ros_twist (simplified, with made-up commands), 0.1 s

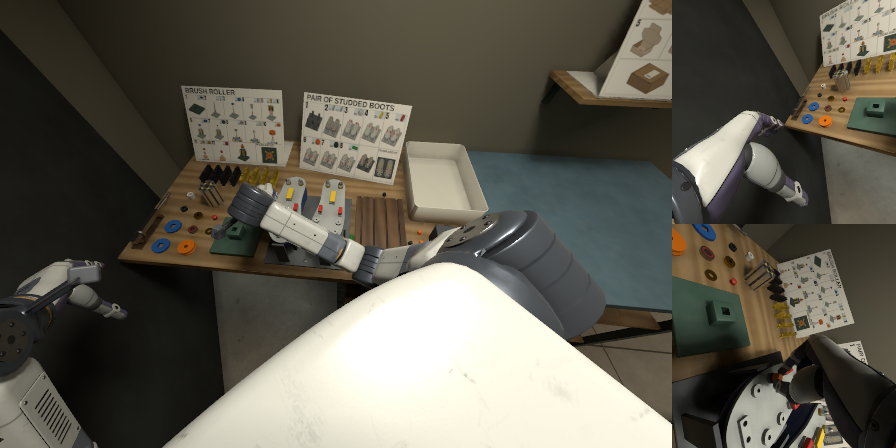R 557 -167 140, 1 -35 -94, 99 -10 5, 0, tips 15 37 124, 16 59 126, 7 46 63, -10 42 56, -22 42 51. L 497 198 253, 18 -9 -98, -98 -8 -18, 96, tips 15 12 123, 21 -106 124, 4 -106 125, -13 -107 122, -28 -104 102. Base. Head -40 54. Camera 106 -46 672, 45 -37 -81, -64 -77 0

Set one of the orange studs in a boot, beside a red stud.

right_twist: {linear: {x: 0.000, y: 0.000, z: 0.000}, angular: {x: 0.00, y: 0.00, z: 0.00}}
right_gripper: {position: 0.000}
right_thumb: {thumb_x: 0.000, thumb_y: 0.000, thumb_z: 0.000}
right_index: {index_x: 0.000, index_y: 0.000, index_z: 0.000}
right_middle: {middle_x: 0.000, middle_y: 0.000, middle_z: 0.000}
right_ring: {ring_x: 0.000, ring_y: 0.000, ring_z: 0.000}
right_little: {little_x: 0.000, little_y: 0.000, little_z: 0.000}
left_twist: {linear: {x: 0.000, y: 0.000, z: 0.000}, angular: {x: 0.00, y: 0.00, z: 0.00}}
left_gripper: {position: 0.096}
left_thumb: {thumb_x: 0.000, thumb_y: 0.000, thumb_z: 0.000}
left_index: {index_x: 0.000, index_y: 0.000, index_z: 0.000}
left_middle: {middle_x: 0.000, middle_y: 0.000, middle_z: 0.000}
left_ring: {ring_x: 0.000, ring_y: 0.000, ring_z: 0.000}
left_little: {little_x: 0.000, little_y: 0.000, little_z: 0.000}
cmd_vel: {linear: {x: 0.000, y: 0.000}, angular: {z: 0.00}}
head: {pan: 0.00, tilt: 0.00}
